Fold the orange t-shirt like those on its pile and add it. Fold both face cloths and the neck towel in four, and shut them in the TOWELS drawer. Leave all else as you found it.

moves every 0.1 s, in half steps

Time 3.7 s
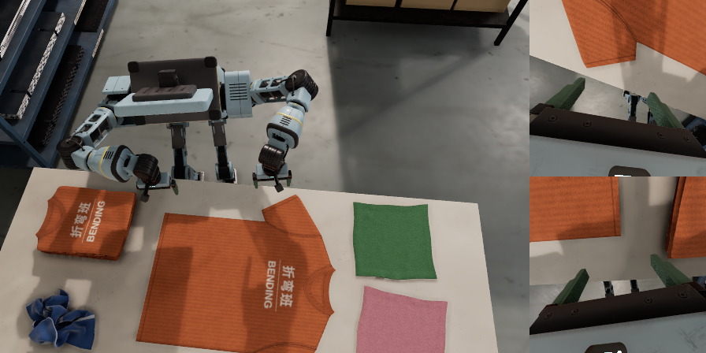C562 R392866422501600499400501493110e318825445 L499858428500600500400500493110e526803500

hold
E509499
E533496
E567492
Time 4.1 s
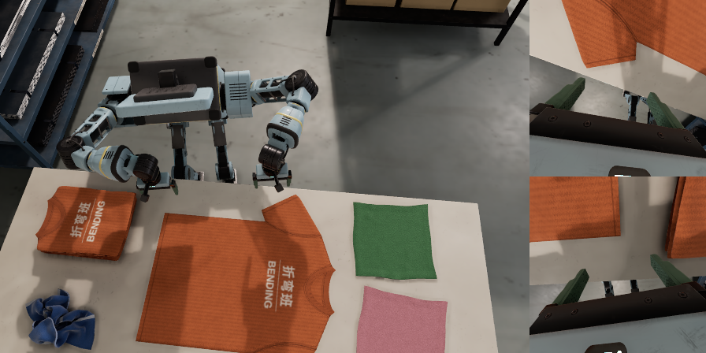C562 R392866422501600499400501493110e318825445 L499858428500600500400500493110e526803500

E600487
E624484
E633483
E627484
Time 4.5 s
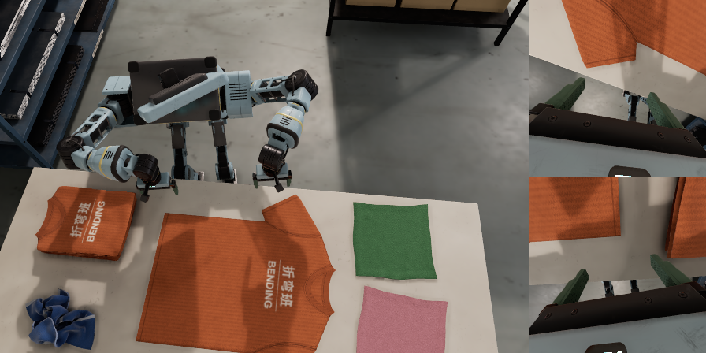C562 R392866422501600499400501493110e318825445 L499858428500600500400500493110e526803500

E605487
E571491
hold
hold
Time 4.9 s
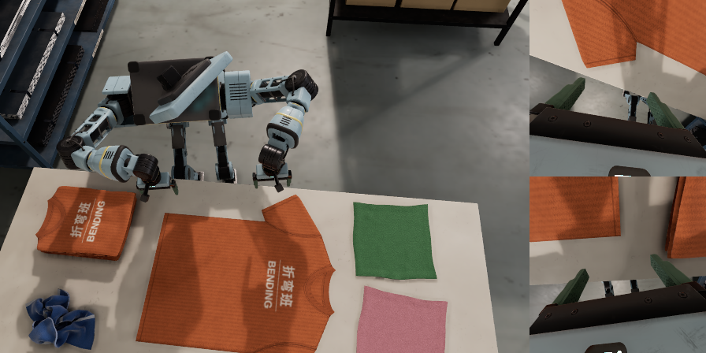C562 R392866422501600499400501493110e318825445 L499858428500600500400500493110e526803500

hold
hold
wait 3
E493500
E474500
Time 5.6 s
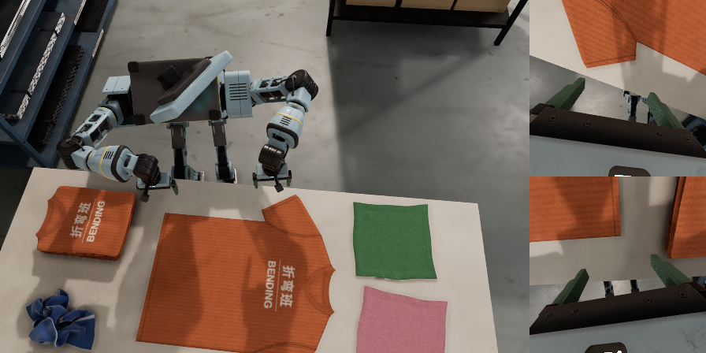C562 R392866422501600499400501493110e318825445 L499858428500600500400500493110e526803500

E447500
E416500
E387500
E363500
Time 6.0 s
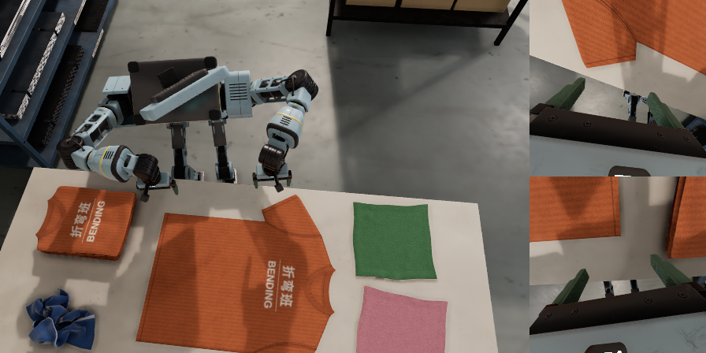C562 R392866422501600499400501493110e318825445 L499858428500600500400500493110e526803500

E347500
E338500
E337500
E343500
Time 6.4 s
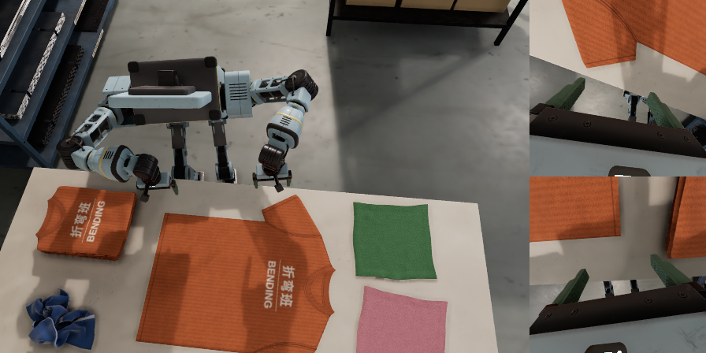C562 R392866422501600499400501493110e318825445 L499858428500600500400500493110e526803500

E358500
E381500
E409500
E441500
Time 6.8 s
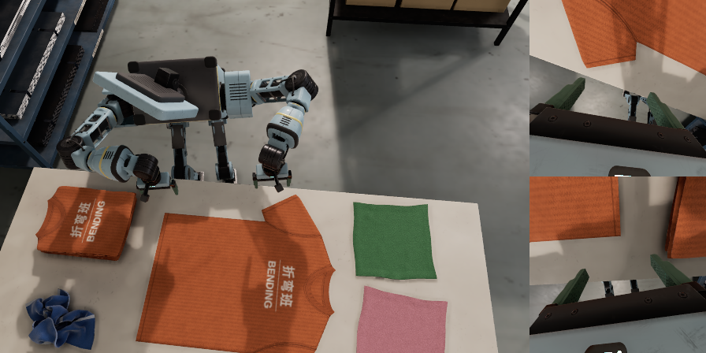C562 R392866422501600499400501493110e318825445 L499858428500600500400500493110e526803500

hold
hold
hold
hold
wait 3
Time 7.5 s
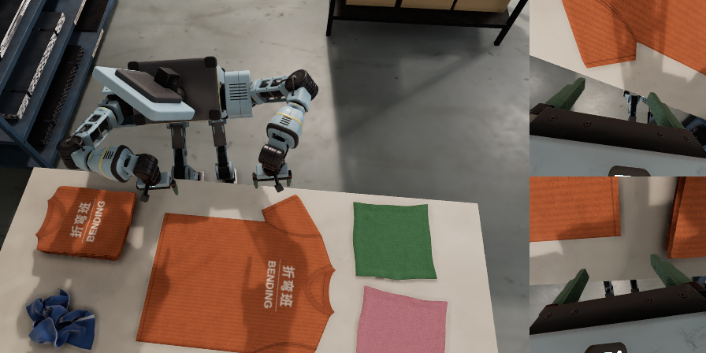C562 R392866422501600499400501493110e318825445 L499858428500600500400500493110e526803500

E510506
E535521
E568541
E599560
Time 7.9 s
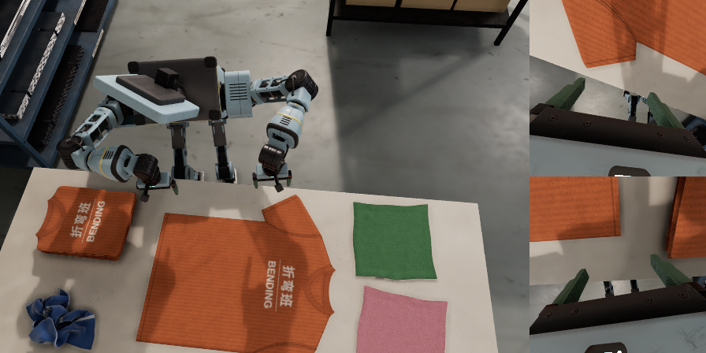C562 R392866422501600499400501493110e318825445 L499858428500600500400500493110e526803500

E618571
E620572
E604562
E572543
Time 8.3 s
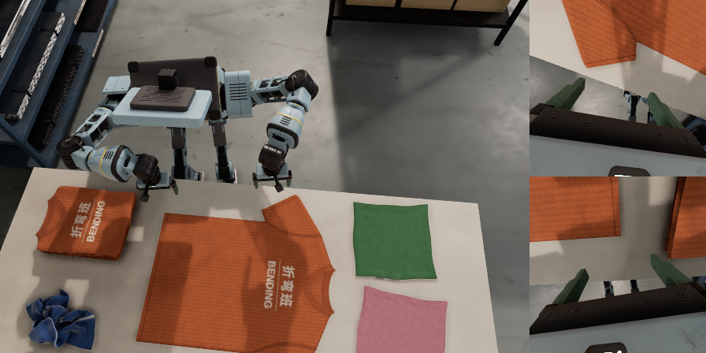C562 R392866422501600499400501493110e318825445 L499858428500600500400500493110e526803500

hold
hold
hold
hold
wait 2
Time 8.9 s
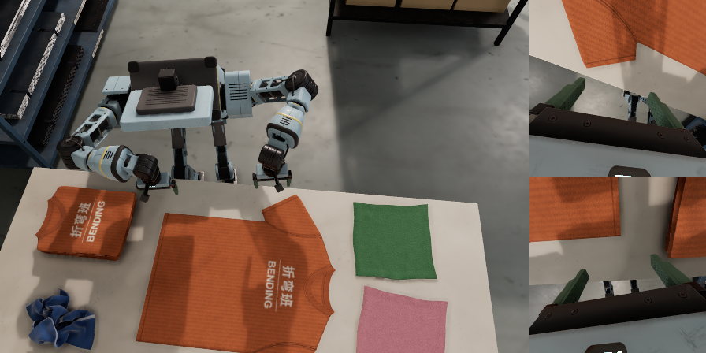C562 R392866422501600499400501493110e318825445 L499858428500600500400500493110e526803500

hold
B500501500
B501504499
B502508498
B502512497
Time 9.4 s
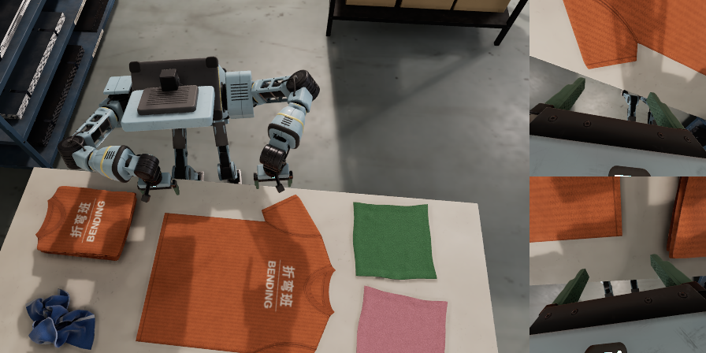C562 R393866422501600499400501494110e320825445 L501858427500600500400500493110e528803499

B503515496
B504518495
B505522494
B505525493
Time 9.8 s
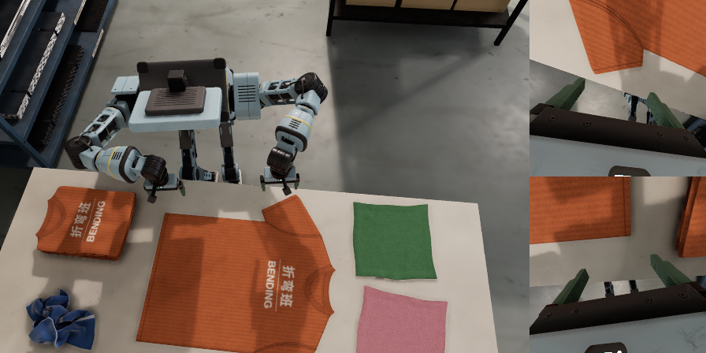C562 R400866421501600499400501495110e326825445 L508858424500600500400500495110e535803496

B505528492
B506530491
B507533491
B507535491
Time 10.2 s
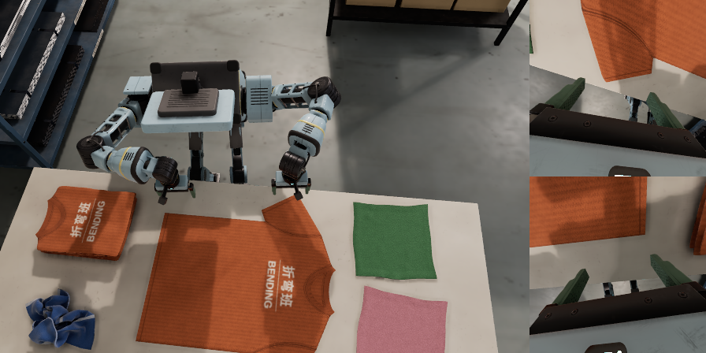C562 R410866419501600499400501498110e337825446 L518858419500600500400500497110e547803491

B507536490
B508537490
B508538490
B508538489
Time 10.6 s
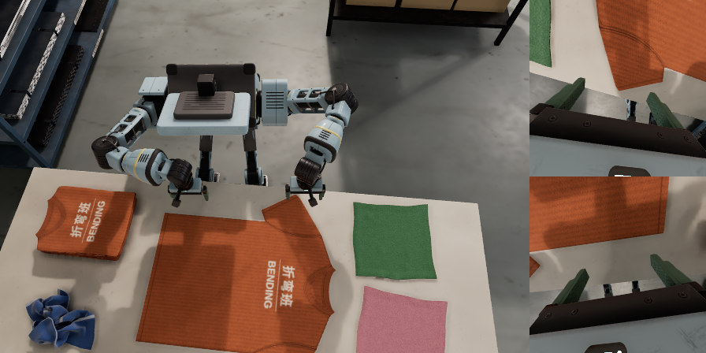C562 R423866416501600499400501501110e350825445 L531858413500600500400500500110e561803484

B508538489
B508538489
B508538490
B508537490
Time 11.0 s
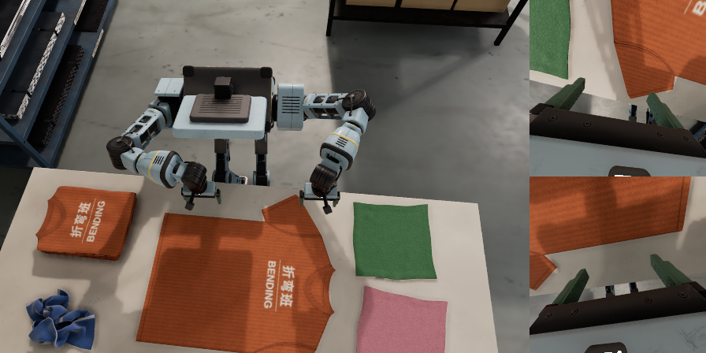C562 R435866413501600499400501504110e364825445 L543858407500600500400500504110e576803477

B507535490
B507533491
B507531492
B506529492
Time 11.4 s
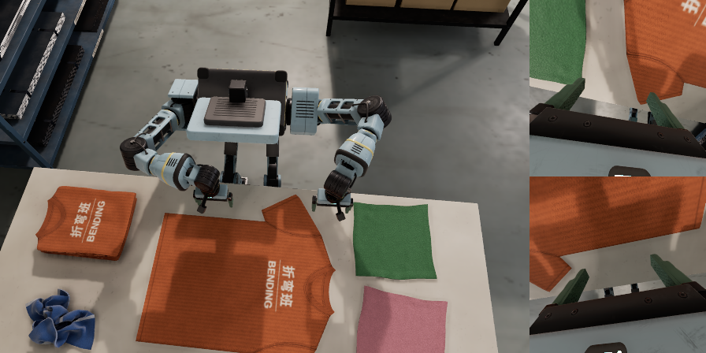C562 R446866410500600499400501507110e376825443 L554858401500600500400500506110e589803470

B505526493
B504523494
B504520494
B503516495
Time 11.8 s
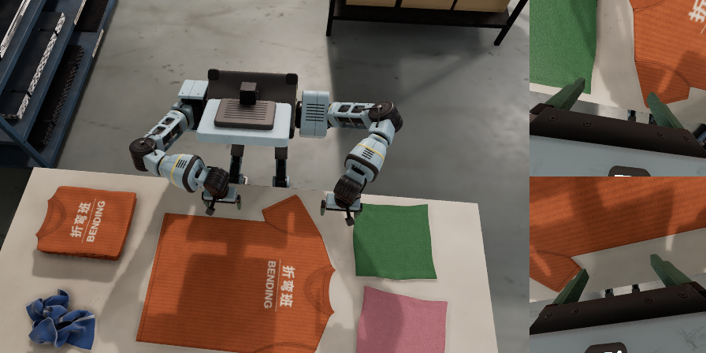C562 R453866408500600499400500509110e384825443 L561858397500600500400500508110e597803465

B503512497
B502508498
B501505498
hold
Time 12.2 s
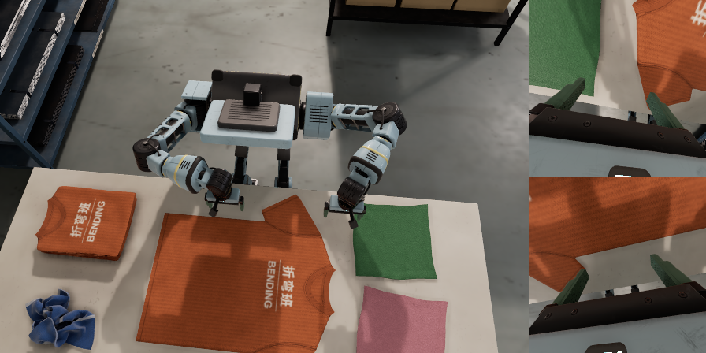C562 R456866407500600499400500510110e387825442 L563858395500600500400500509110e601803462

hold
hold
hold
hold
E500499
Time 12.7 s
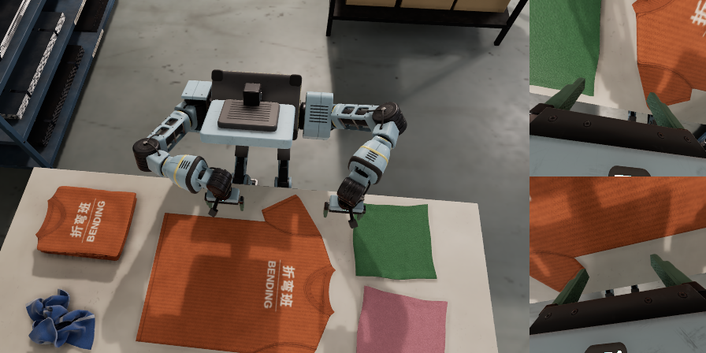C562 R456866407500600499400501509110e387825442 L563858395500600500400500509110e601803462

E500486
E500460
E500434
E500424
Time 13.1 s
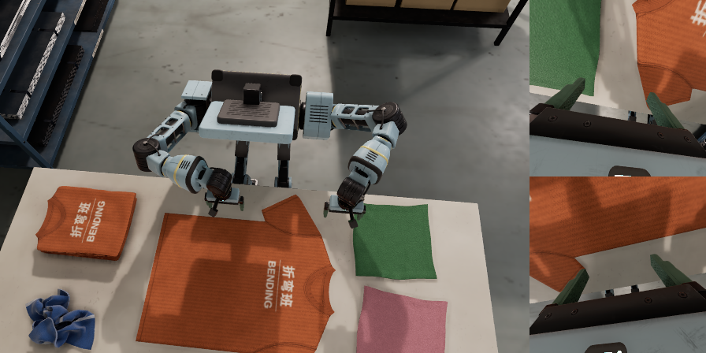C562 R456866407500600499400501510110e387825442 L563858395500600500400500509110e601803462

E500437
hold
hold
hold
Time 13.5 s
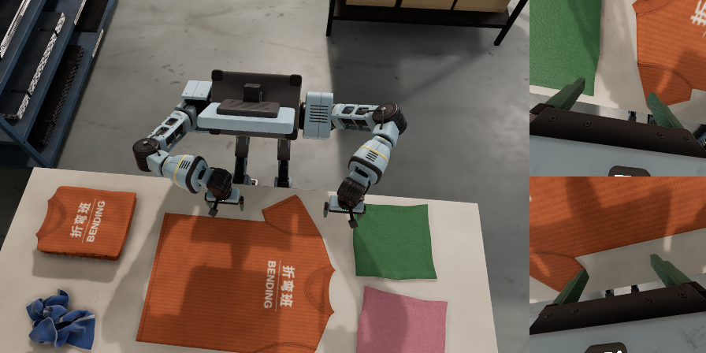C562 R456866407500600499400501510110e387825442 L563858395500600500400500509110e601803462

hold
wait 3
R490500499500504500500 L498500498500496500500
R480500498500510500495 L496500496500490500495
R467500495500516500500 L493500493500484500500
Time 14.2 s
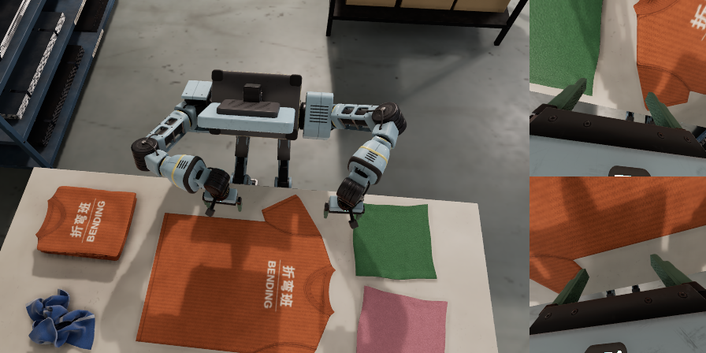C562 R453866407500600499401501514110e386825443 L562858395500600500400500504105e600803462

R457500492500522500490 L491502491500480500495
R449502491500526500500 L489504489500474500500
R443504491500528500485 L489504487500472500495e489498487
R441504491500530500500 L489504485500470500500e491502485
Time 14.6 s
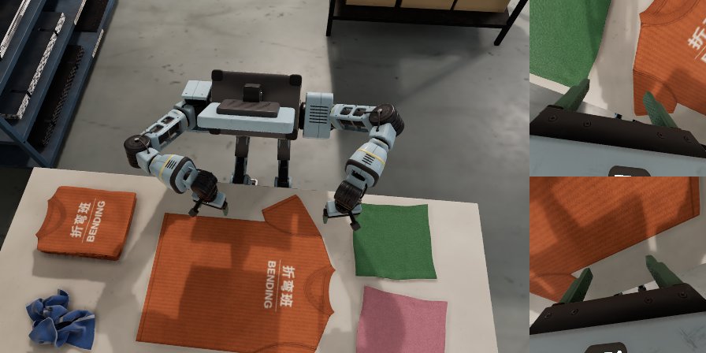C562 R441866405501600499406501534095e378826447 L560859392500600500401500485095e598802460

R445504491500530500496 L489506485500470500496e492508483
R447504489500530502500 L487508487500470500500e496512482
R447504489500530502495 L487508487500470500495e498514482
R451506488500530500500 L489510485500472500500
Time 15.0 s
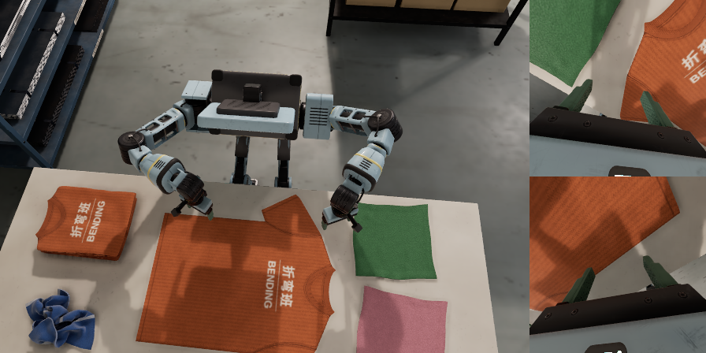C562 R429867403500600499416500554086e371827451 L557861389500600500407500462086e596804456

R451508488500530500495 L491512487500472500495
R453508488500530500500 L489512487500470500500e493506487
R455508490500530500495 L489514487500470500495e496514482
R457510488500530500500 L491516485500470500500e495512484
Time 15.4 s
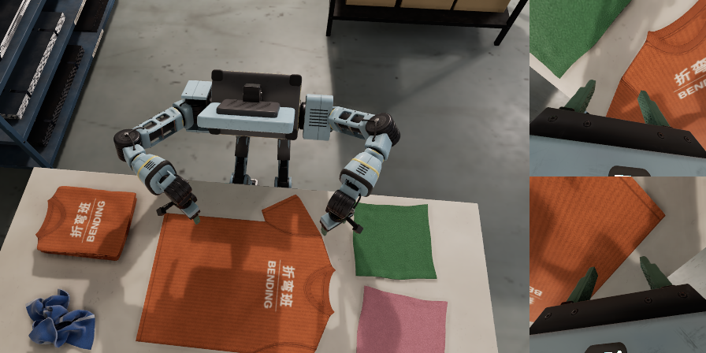C562 R419869401500600499431501572076e366829455 L555864386500600500418500443076e594805452

R457512488500530500496 L491516485500470500496e495512484
R461512490500530500500 L489516487500472500500e493510485
R461512488500530500495 L489518487498470500495e495512484
R463514487502530500500 L491520485498470500500e498518482
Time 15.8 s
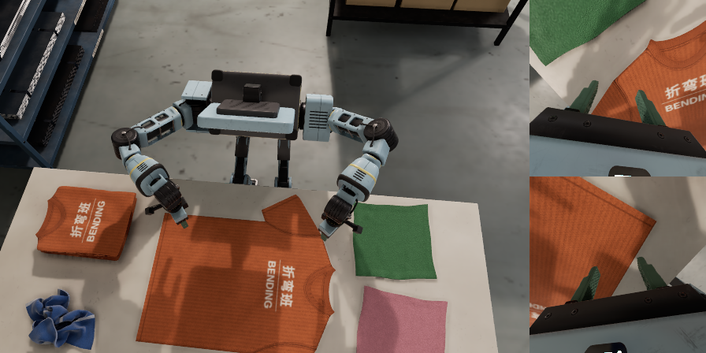C562 R410872398500600499449501586067e363831457 L553867383500600500433500426067e593808449

R463514487500530500495 L491520485500470500495e498520480
R465516487500530502500 L491522485500470500500e492514483
R467516489500530502496 L489524487500470500496e489508485
R469518489500530500500 L491524487500470500500e493514485
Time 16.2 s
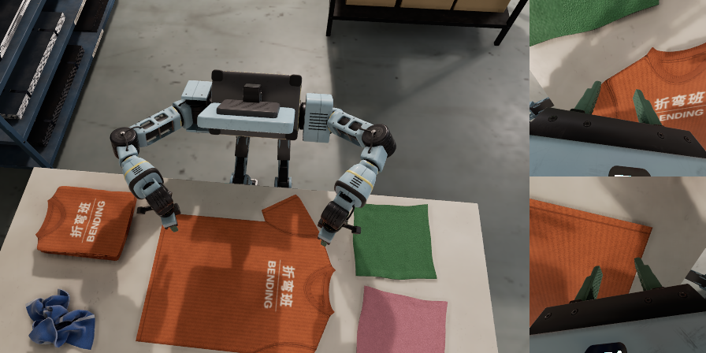C562 R403875395500600500470500595058e361832459 L551872380500600500452500412058e591811445

R471516487500530500495 L491526487500472500495e496520482
R473520486500530500500 L491528485500472500500e494518482
R473520486500530500495 L491528485500470500495e495518484
R473522486500530500500 L491528485500470500500e493518485
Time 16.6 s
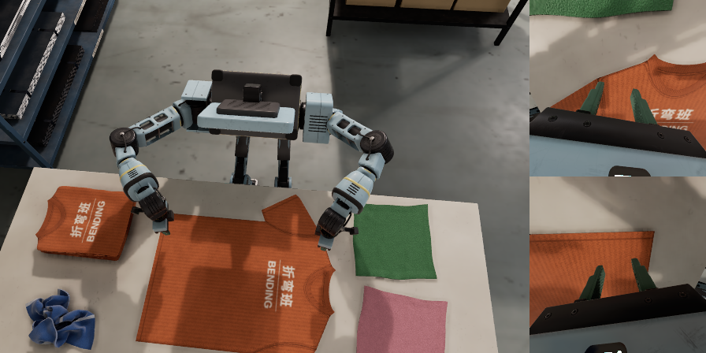C562 R397880393500600500492500600048e360834460 L549878377500600500473500404048e590815441

R475524486500530500497 L491530485500472500497e493518485
R477526486500526500500 L493534487500476500500e495520484
R479532488500520500500 L493540487500480500500e499528484
R483546488500512502500 L493548487498488500500e498532482
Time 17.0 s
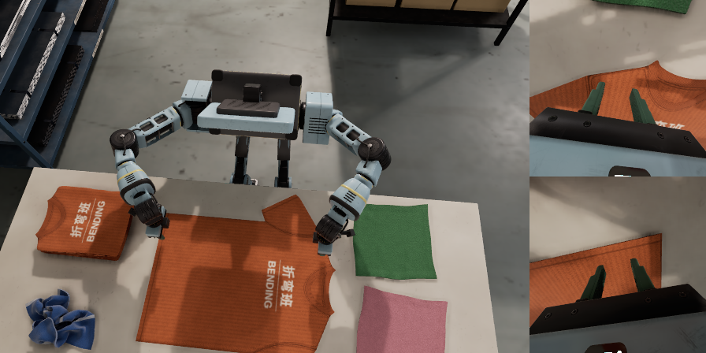C562 R392886390500600500510500600045e359837460 L547886374500600501489501401045e589820437

R487554489 L493554489e501534484
R491548493 L495548492e497524486
R493534495 L497534494
R496518496 L498516498
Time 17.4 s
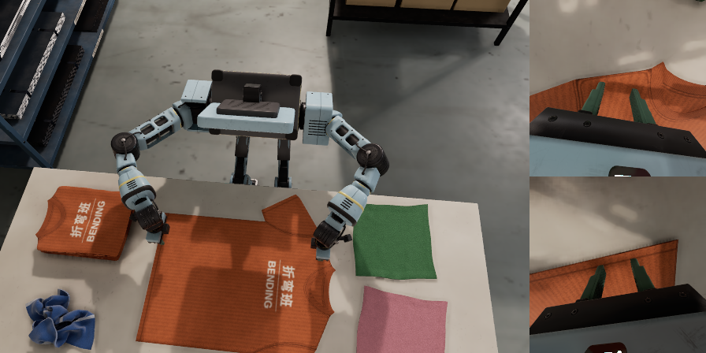C562 R390895388500600500511500599045e359840459 L546895372500600500490500401045e588825435

L500508500
hold
L500500500
R500500502
R500504502 L500502500
